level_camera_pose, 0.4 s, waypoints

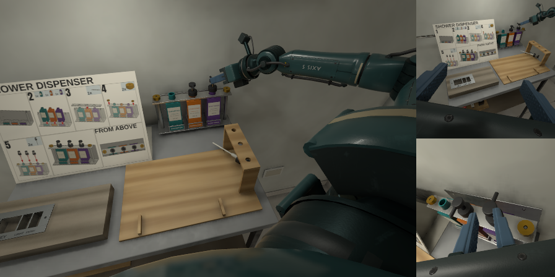R 30 320 626, -65 54 54, 70 14 70, 23. L -402 130 -117, 16 32 93, 96 18 -22, 110. Base. Head -40 44. Camera 535, 0 69 72, 100 0 0
R508580407435554554570514570023 L399532221516532593596518478110 B500500500 E500500

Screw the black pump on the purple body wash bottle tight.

R506579404464572559589509544014
